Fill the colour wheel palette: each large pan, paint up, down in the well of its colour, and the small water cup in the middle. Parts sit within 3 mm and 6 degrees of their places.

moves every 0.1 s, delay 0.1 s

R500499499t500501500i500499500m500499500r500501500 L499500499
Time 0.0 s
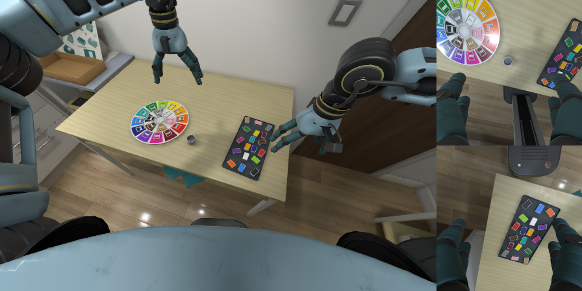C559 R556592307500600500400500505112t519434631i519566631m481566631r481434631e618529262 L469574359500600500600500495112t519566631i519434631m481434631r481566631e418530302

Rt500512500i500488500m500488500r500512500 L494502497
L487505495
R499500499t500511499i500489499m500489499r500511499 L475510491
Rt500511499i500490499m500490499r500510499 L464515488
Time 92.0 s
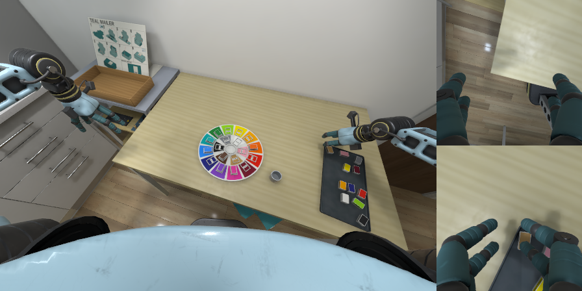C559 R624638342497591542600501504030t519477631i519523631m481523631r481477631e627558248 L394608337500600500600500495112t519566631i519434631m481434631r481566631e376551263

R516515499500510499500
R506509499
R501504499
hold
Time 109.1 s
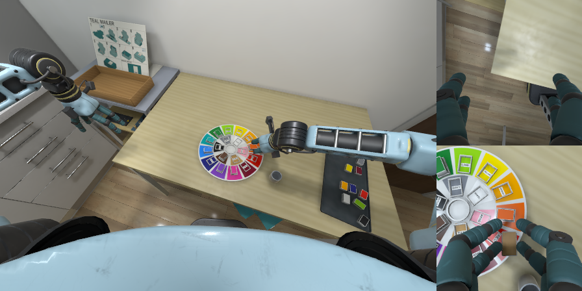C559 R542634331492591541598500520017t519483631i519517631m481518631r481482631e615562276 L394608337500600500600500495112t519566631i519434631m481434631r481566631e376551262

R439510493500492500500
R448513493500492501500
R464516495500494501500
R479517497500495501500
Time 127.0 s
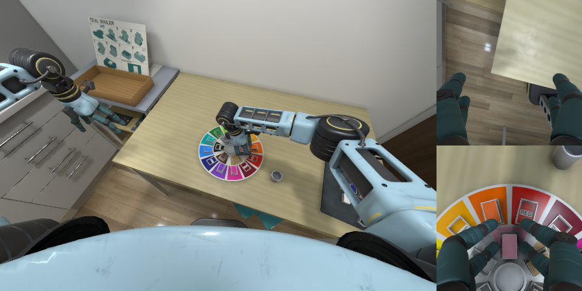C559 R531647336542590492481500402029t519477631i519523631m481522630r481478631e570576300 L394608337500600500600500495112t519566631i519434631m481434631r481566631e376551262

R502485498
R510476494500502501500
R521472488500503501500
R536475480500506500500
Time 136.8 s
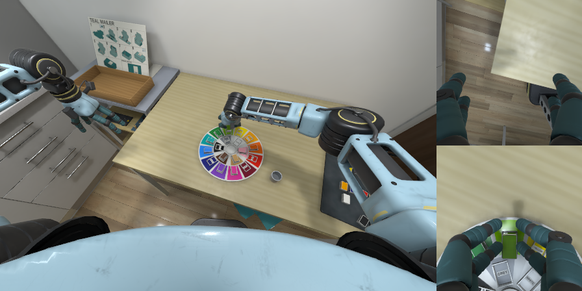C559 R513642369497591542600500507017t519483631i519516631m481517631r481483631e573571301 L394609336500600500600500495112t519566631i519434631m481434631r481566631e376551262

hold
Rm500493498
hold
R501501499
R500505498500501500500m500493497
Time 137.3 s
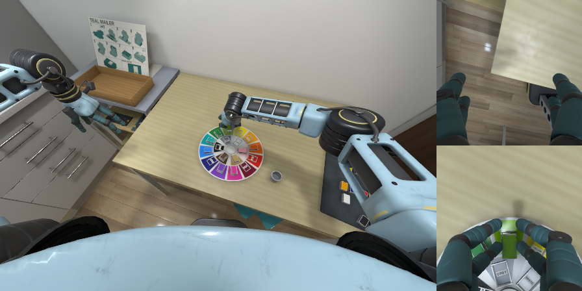C559 R513642369497591542600500507017t519483631i519516631m481517632r481483631e574571301 L394609336500600500600500495112t519566631i519434631m481434631r481566631e376551262

R500511497500502500500
R500513497
R500513498
R501509499
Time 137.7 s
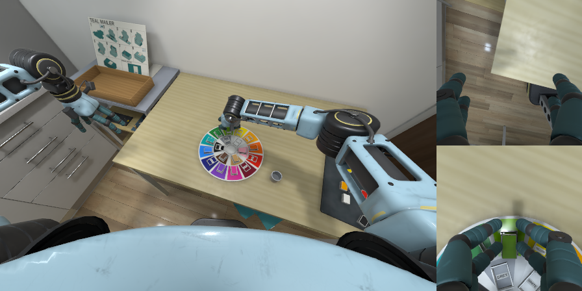C559 R513645369498591542600500505017t519483631i519516631m481517631r481483631e573572301 L394609336500600500600500495112t519566631i519434631m481434631r481566631e376551262

R501507499
hold
R501502498
Rr500508498
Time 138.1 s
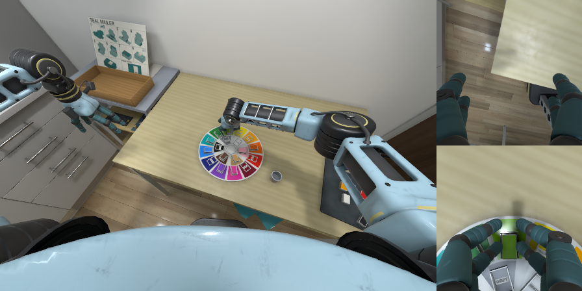C559 R513647369498591542600500505017t519483631i519516631m481517631r481483631e572573301 L394609337500600500600500495112t519566631i519434631m481434631r481566631e376551262

hold
hold
R501499499m500492497
Rm500492498
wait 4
Rm500492497
hold
hold
Rt500493500i500507500m500499498r500500498
R501501498m500501498r500499498
R501502498m500502498r500498499
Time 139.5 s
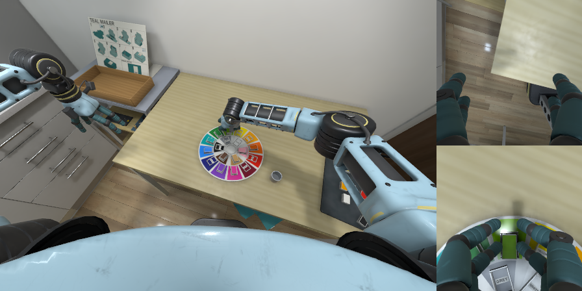C559 R513647369498591542600500505024t519480631i519519631m481518630r481482631e572573301 L394609336500600500600500495112t519566631i519434631m481434631r481566631e376551262

R501501498m500502499r500498499
Rm500503500r500498500
Rm500504502r500497501
Rr500497501
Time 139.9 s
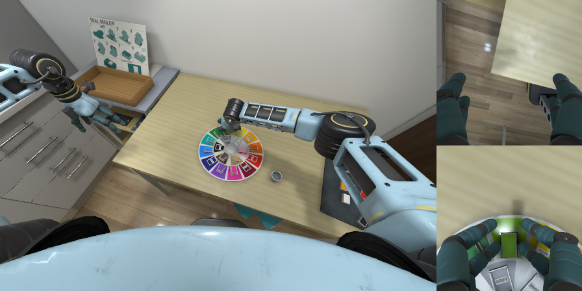C559 R513648369498591542600500505031t519476631i519523631m481521630r481479630e572574301 L394609336500600500600500495112t519566631i519434631m481434631r481566631e376551262

Rr500497501
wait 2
R501495499
R501488499
R506480495
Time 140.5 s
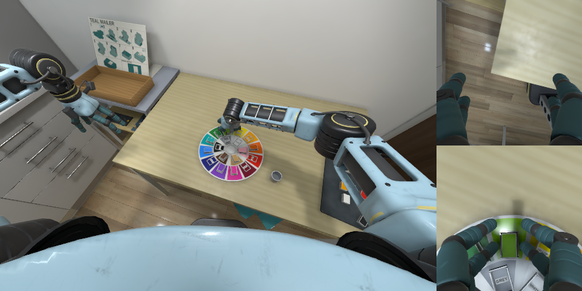C559 R513648369498591542600500505031t519476631i519523631m481523631r481477631e572573301 L394609336500600500600500495112t519566631i519434631m481434631r481566631e376551262

R515474488500501500500
R528474479500503500500
R541479470500505500500
R550485464500506500500
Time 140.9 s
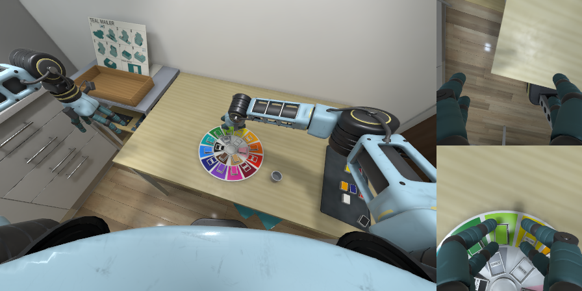C559 R517640365498591542600500504031t519476631i519523631m481523631r481477631e579570300 L394609336500600500600500495112t519566631i519434631m481434631r481566631e376551262

R554491461500506500500
R555495460499506500500
R556497460499507500500
R556498459499507500500
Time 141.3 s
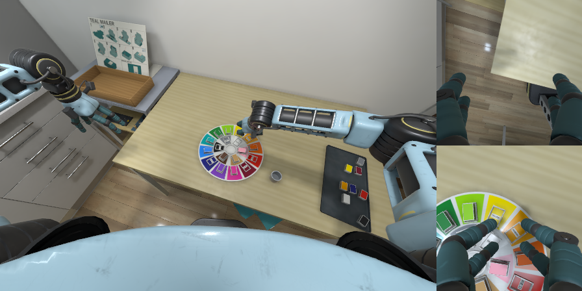C559 R536636352501590543600501497031t519476631i519523631m481523631r481477631e597566292 L394608337500600500600500495112t519566631i519434631m481434631r481566631e376551262

R556498459499507499500
R556499459499507499500
R555499460499507499500
R555500459499507500500
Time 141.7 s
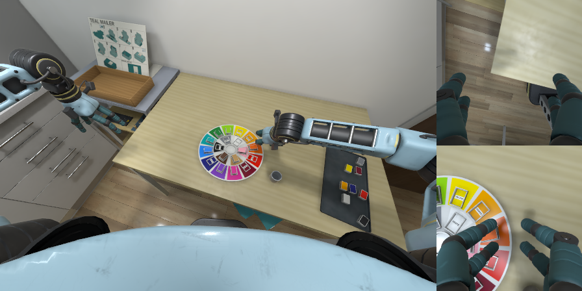C559 R555635339504590542599500489031t519476631i519523631m481523631r481477631e613564278 L394609337500600500600500495112t519566631i519434631m481434631r481566631e376551262

R555501459500507500500
R556501459500507500500
R556501459500507499500
R555500460499507499500
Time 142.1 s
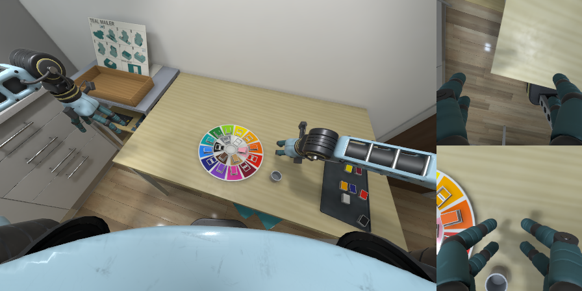C559 R573635325507590542598501481031t519476631i519523631m481523631r481477631e624561258 L394608337500600500600500495112t519566631i519434631m481434631r481566631e376551262

R554501459499507500500
R554501460499507500500
R555502460499507500500e498485435
R555502460500506500500e492485437
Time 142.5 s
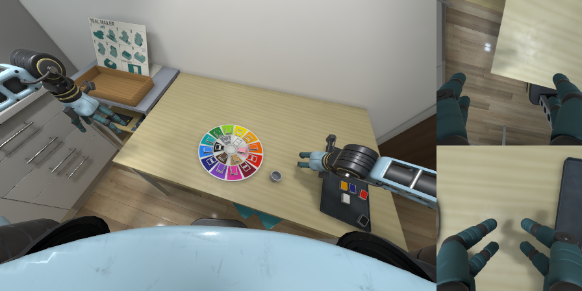C559 R592636312511591541596501473031t519476631i519523631m481523631r481477631e628556236 L394608337500600500600500495112t519566631i519434631m481434631r481566631e376551263

R554502460500506500500e487486441
R554503460500507499500
R554505460500507499500
R552508462499507499500
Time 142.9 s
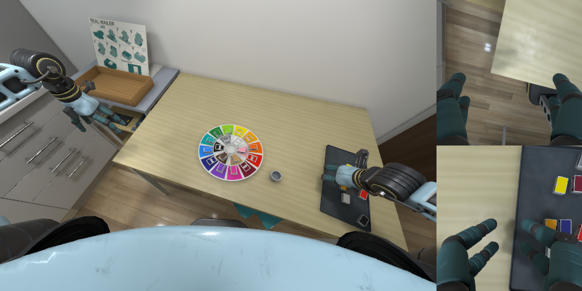C558 R611637299514591540594501466031t519476631i519523631m481523631r481477631e624550215 L394608337500600500600500495112t519566631i519434631m481434631r481566631e376551263

R547511465500506500500
R536515473500505500500
R524517481500504500500
R512515490500503500500
